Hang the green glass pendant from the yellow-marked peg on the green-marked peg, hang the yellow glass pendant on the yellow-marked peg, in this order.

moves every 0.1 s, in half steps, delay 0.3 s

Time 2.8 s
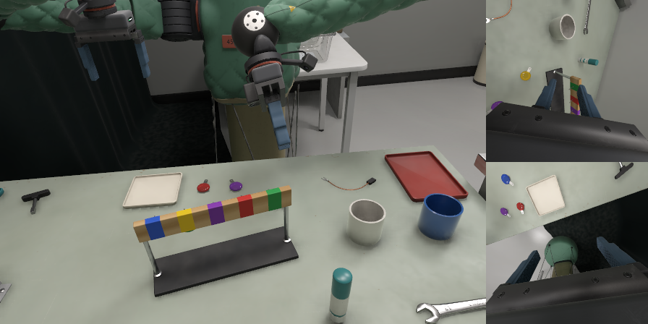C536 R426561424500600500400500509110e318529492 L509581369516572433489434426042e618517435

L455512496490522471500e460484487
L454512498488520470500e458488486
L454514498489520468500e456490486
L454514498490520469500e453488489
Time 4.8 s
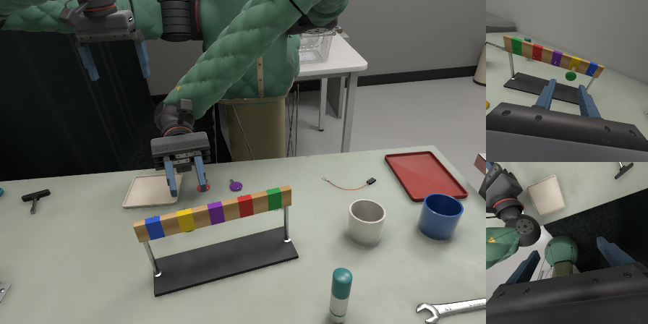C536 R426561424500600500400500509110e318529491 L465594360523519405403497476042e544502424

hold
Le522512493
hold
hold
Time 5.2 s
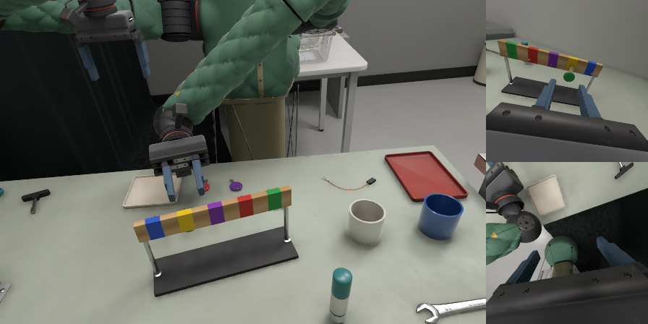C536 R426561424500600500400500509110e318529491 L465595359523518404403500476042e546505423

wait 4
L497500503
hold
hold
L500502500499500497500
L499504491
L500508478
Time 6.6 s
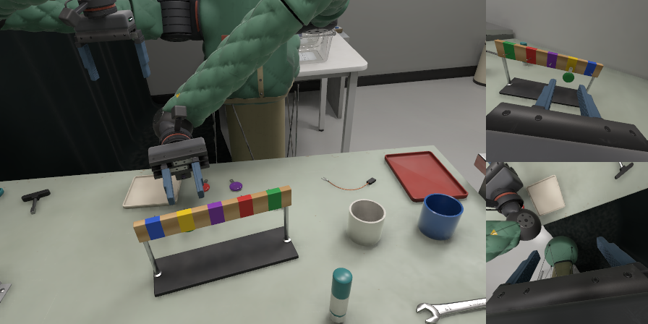C536 R426561424500600500400500509110e318529491 L465595357523517404403500477042e547507422

L503504474
L500502487
hold
hold
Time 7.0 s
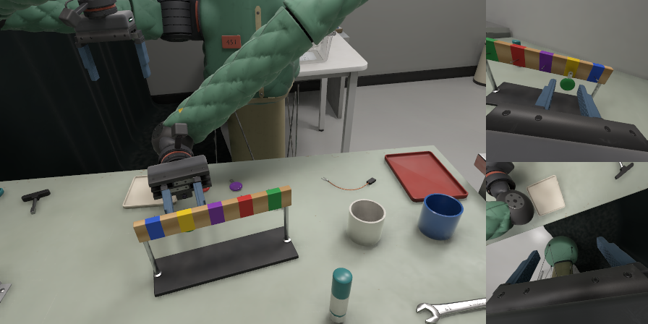C536 R426561424500600500400500509110e318529492 L467599345524517404403500476042e551515418

L499502502500500500480
hold
hold
hold
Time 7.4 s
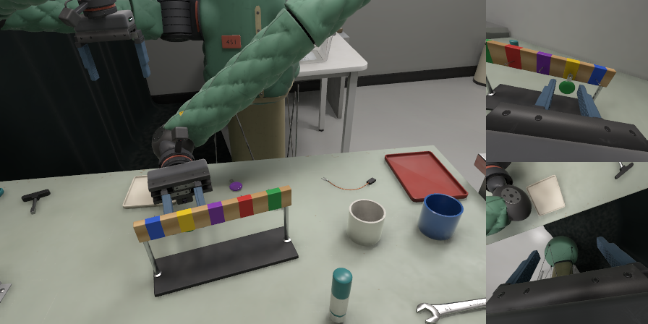C536 R426561424500600500400500509110e318529492 L467599343524517404403500476042e551516418

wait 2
L497498507
L495496513500500500490
L493496519
L494496521
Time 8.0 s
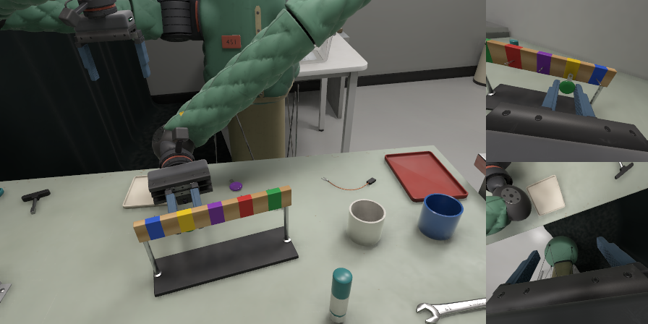C536 R426561424500600500400500509110e318529492 L467599343524517404403500476029e551516418

L499494532
L510494542
L544496542e553482507
L577498533e579478510
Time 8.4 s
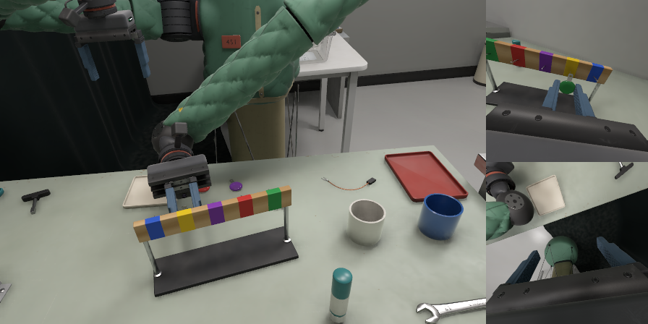C536 R426561424500600500400500509110e318529492 L467598348524517404403500476028e552515418

L598498528e598480513
L597502526e616508509
L588500522e623526508
L574502519
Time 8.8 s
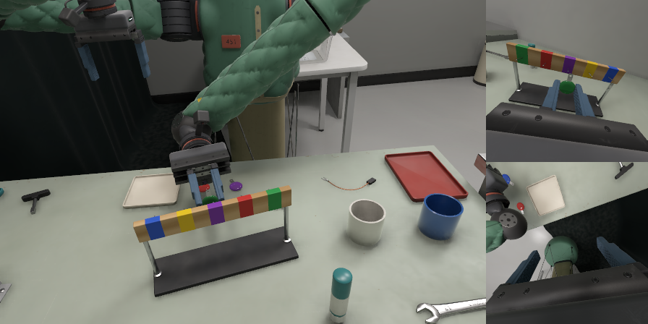C536 R426561424500600500400500509110e318529492 L481597355524517404403500476028e564510420

L557502508
L538502495e566524507
L519502488e557536502
L509504488e545536500
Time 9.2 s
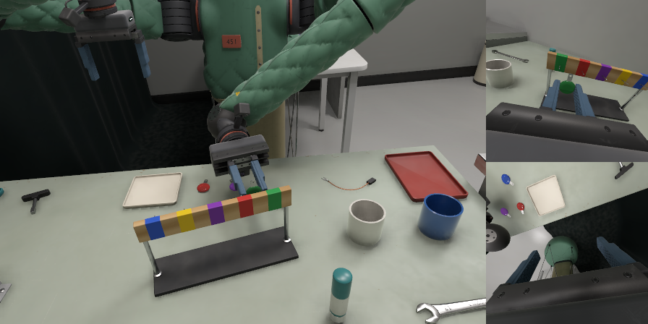C536 R426561424500600500400500509110e318529492 L498597359524517404403500476028e582512422

hold
R497500503
hold
L499500502
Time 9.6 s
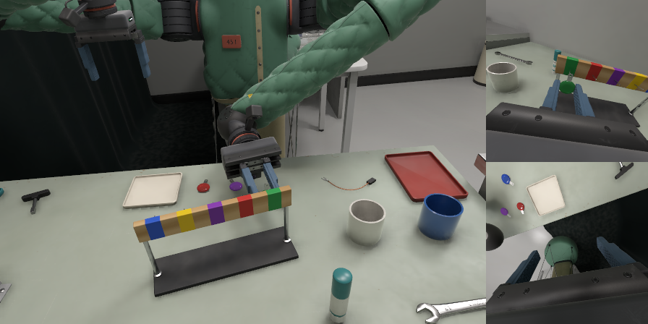C536 R426561424500600500400500509110e318529492 L501598356524517405403500476028e589518422

hold
hold
hold
hold
hold
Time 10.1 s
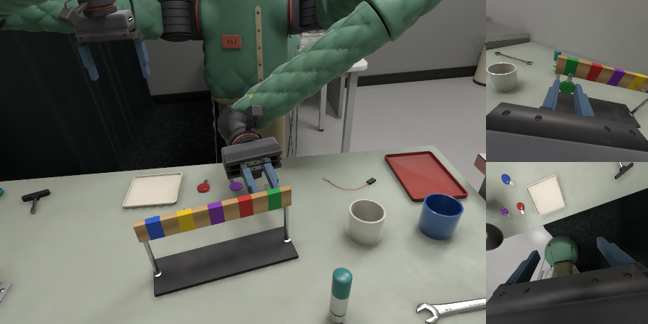C536 R426561424500600500400500509110e318529492 L501598356524517404403500476028e589518422

L497500503
hold
hold
L497500501
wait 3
L498502499
L499502497
L500502494
hold
L499500497
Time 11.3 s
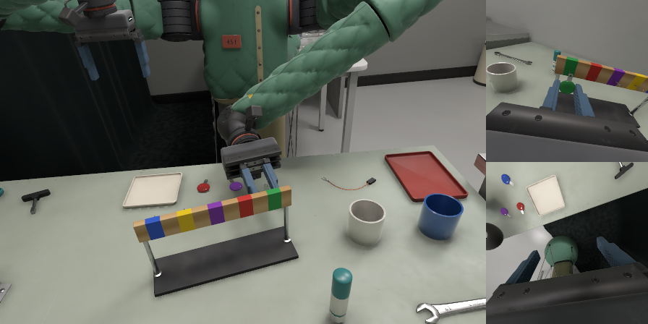C536 R426561424500600500400500509110e318529492 L501598356524517404403500476028e589518422

L499500497
L500502496
L500502496
L500502496
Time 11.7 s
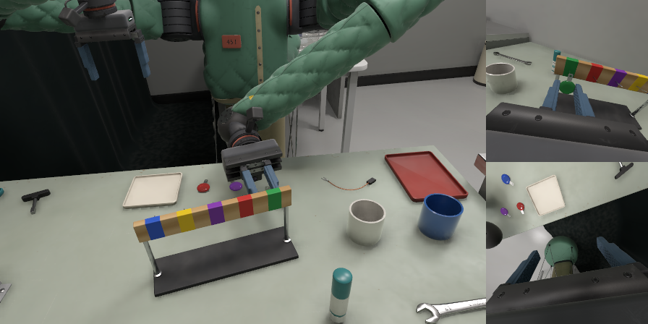C536 R426561424500600500400500509110e318529492 L501598355524517404403500476028e589518422

L500500494
L500502494
L500502494
L500502494
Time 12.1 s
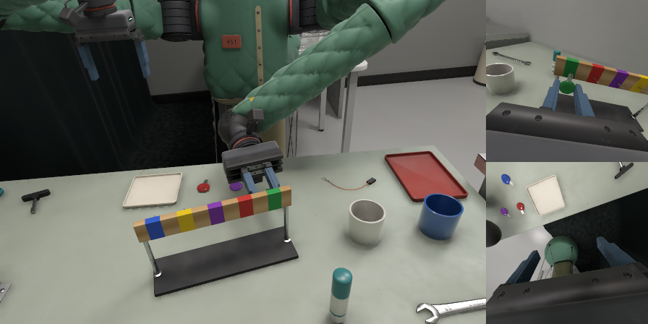C536 R426561424500600500400500509110e318529492 L502598353524517405403500476028e589519422

hold
hold
L499502502
hold
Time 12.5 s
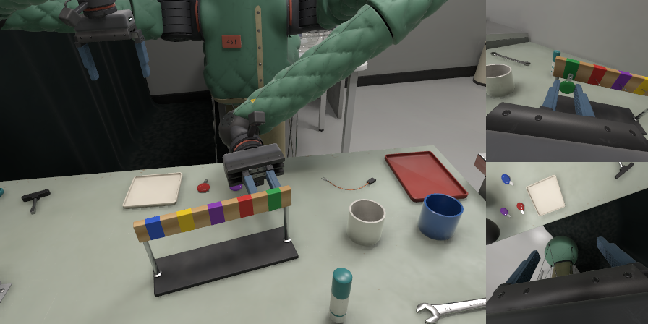C536 R426561424500600500400500509110e318529492 L502599351524517404403500476028e589519422

L497500501
hold
L497500503500500500515
hold
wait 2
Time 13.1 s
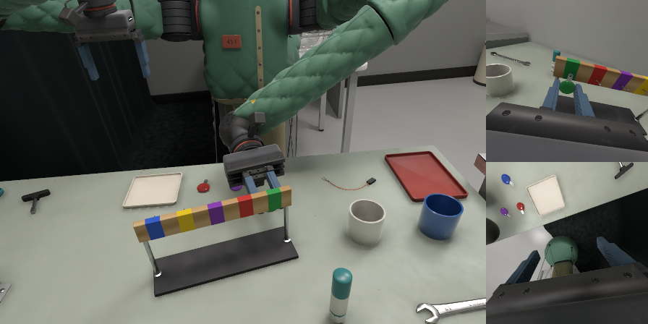C536 R426561424500600500400500509110e318529492 L502599351524517405403500476028e589519422

hold
hold
L498498512
L495496524
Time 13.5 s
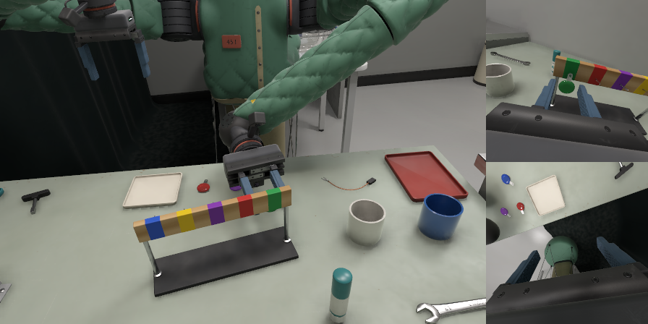C536 R426561424500600500400500509110e318529492 L502599351524517405403500476043e589519422

L491496535504500506500
L489498541512500513500
L493502536518498520500
L496506528522496525500e553514513
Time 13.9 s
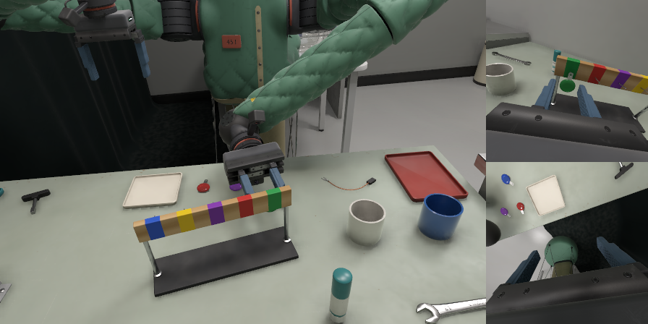C536 R426561424500600500400500509110e318529492 L502599354524517404403500476043e589519422

L501510520524494526500
L500508517526494527500
L501508515526494527500
L501510515526492527500
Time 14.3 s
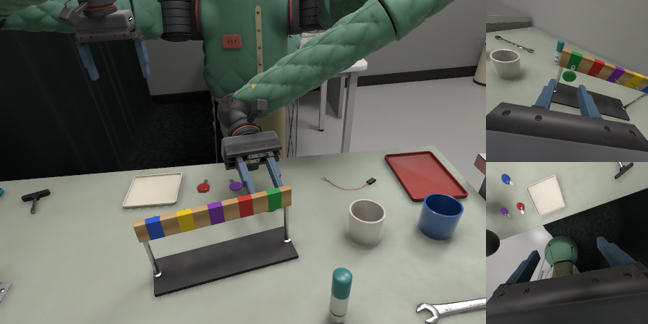C536 R426561424500600500400500509110e318529492 L501599361522532408404490474043e595520423

L503512516527490525500
L503510514525490524500
L503508514525490524500
L503510514526488522500
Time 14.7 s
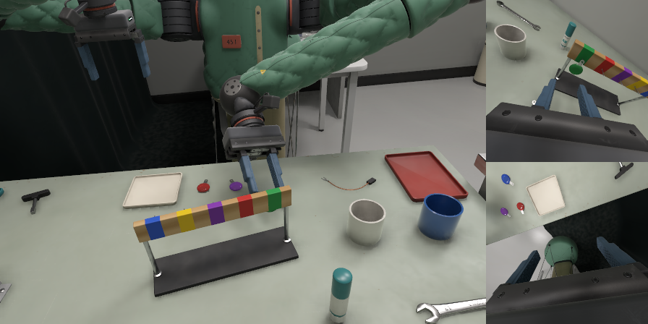C536 R426561424500600500400500509110e318529492 L501601364517556419410476464043e606525426

L503512514528486521500e542522514
L504512512528486521500e541520515
L504510512526486521500
L503512514527486519500
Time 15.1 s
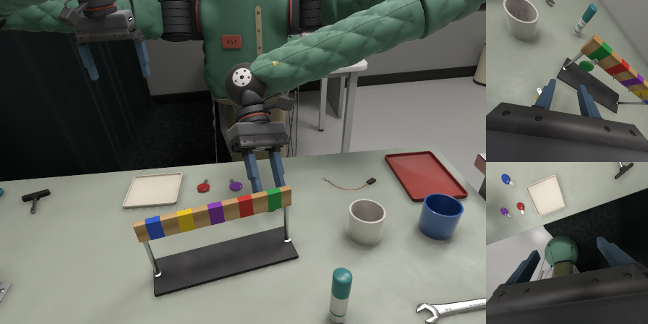C536 R426561424500600500400500509110e318529492 L502603367513571430417470453043e611528427

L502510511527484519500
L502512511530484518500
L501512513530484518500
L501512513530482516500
